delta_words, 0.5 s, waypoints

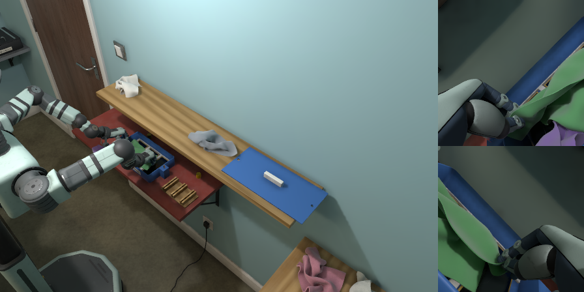R -332 1256 1215, 7 94 32, 57 -30 76, 0, tips 10 41 103, 19 42 105, 1 41 106, -11 39 103. L -469 1246 1342, 32 94 9, -69 30 -66, 0, tips 11 -33 105, 18 -42 105, 3 -39 106, -11 -39 102. Base. Camera 2116, 1 69 73, 100 -1 0

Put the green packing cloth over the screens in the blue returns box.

R left 4 down 2 near 6 tipnear 1 tipleft 1 open 1t507527483i496479488m503489493r500501500 L left 4 down 1 near 5 tipnear 1 tipleft 1t506466481i497520489m502512493r500500500 B500500500
